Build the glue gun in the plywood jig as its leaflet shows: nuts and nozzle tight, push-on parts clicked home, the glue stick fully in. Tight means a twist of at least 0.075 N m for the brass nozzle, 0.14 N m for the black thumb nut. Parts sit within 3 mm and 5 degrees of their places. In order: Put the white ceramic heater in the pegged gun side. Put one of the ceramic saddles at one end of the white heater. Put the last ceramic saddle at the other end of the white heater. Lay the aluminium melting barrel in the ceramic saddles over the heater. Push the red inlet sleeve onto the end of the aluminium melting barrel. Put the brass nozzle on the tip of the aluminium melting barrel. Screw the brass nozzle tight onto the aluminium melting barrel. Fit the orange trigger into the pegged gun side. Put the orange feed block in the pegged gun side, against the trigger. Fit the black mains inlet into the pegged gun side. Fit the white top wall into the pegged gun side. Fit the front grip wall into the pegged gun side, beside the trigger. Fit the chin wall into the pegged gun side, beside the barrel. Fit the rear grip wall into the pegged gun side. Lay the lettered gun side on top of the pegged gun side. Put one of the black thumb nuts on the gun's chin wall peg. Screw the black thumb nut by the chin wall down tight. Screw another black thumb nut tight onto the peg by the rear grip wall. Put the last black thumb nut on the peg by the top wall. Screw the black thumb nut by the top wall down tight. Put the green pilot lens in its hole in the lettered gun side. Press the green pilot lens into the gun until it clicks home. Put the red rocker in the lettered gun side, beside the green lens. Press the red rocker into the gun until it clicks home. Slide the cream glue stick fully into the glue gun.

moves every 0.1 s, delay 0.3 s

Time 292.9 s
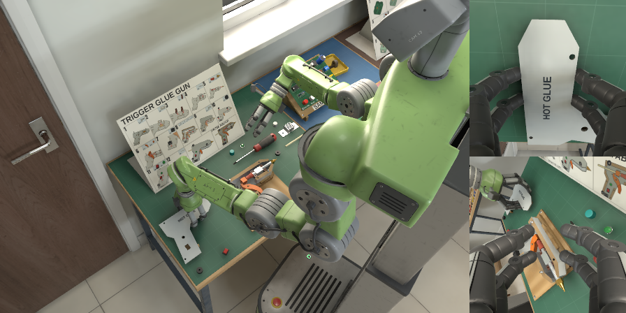C555 R511779476445560442499570572029t519477646i518523647m482522646r482478646e586715452 L459809411500600500562500421056t518536646i518464646m482464646r482536646e519726366

L502501497t500516505i500478506m500478506r500522507
Lt500516504i500475506m500475506r500522506
Lt500504501i500492501m500492501r500508501
Lt500499499i500502499m500502499r500501500
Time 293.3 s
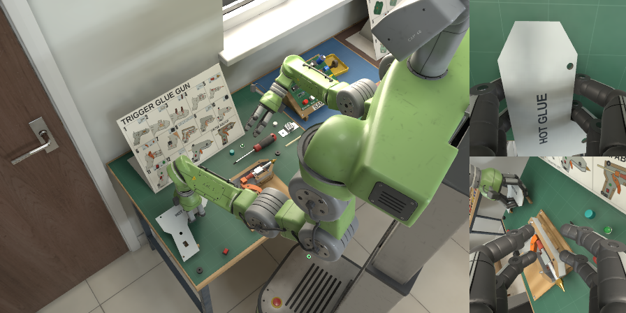C555 R511779476445559442499570572029t519477646i518523647m482522646r482478646e586715452 L459810411500600500562500421041t518530646i518473646m482473646r482525645e519726366

Lt500497499i500505499m500505499
Lt500498500
Lm500503500
Lt500498500i500503500
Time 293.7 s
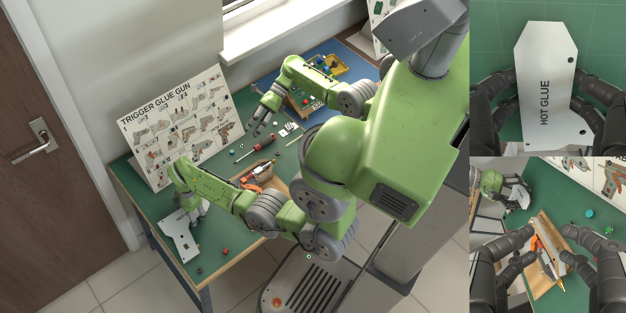C555 R511779476445560442499570572029t519477646i518523647m482522646r482478646e586715452 L459810411500600500562500421052t518534646i518466647m482465647r482533647e519726366

hold
Lm500502500
Lt500498500m500501500
hold
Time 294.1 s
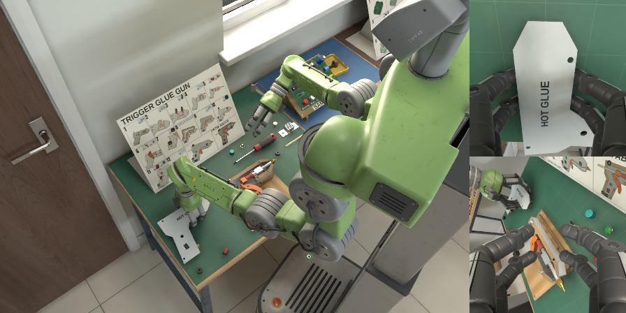C555 R511779476445560442499570572029t519477646i518523647m482522646r482478646e586715452 L459810411500600500562500421050t518533647i518467647m482467647r482533647e519726366

hold
hold
Li500502499
hold
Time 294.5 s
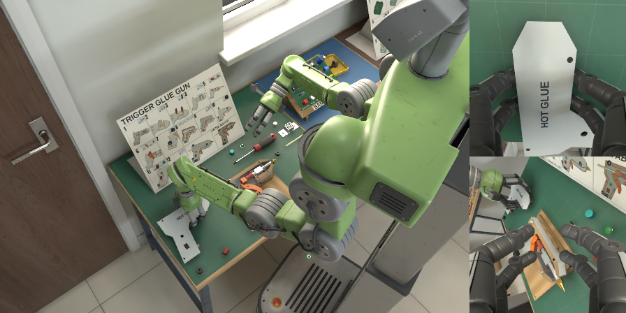C555 R511779476445560442499570572029t519477646i518523647m482522646r482478646e586715452 L459810411500600500562500421049t518533647i518467647m482468647r482532647e519726366

Lt500498499
Li500502500
hold
hold
hold
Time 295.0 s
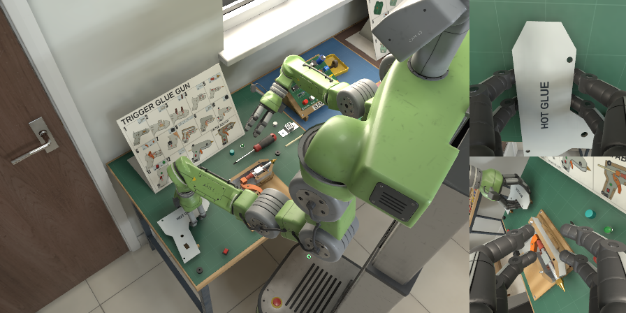C555 R511779476445560442499570572029t519477646i518523647m482522646r482478646e586715452 L459810411500600500562500421048t518532646i518468646m482468647r482532647e519726366

Lt500499500
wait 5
Lt500499501
hold
hold
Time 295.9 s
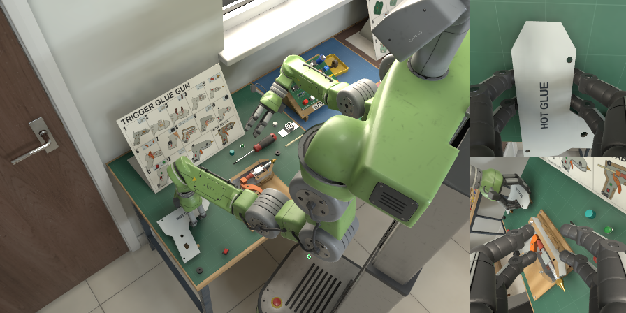C555 R511779476445560442499570572029t519477646i518523647m482522646r482478646e586715452 L459810411500600500562500421048t518532646i518468646m482468647r482532647e519726366

Li500501501
hold
Lt500499499
hold
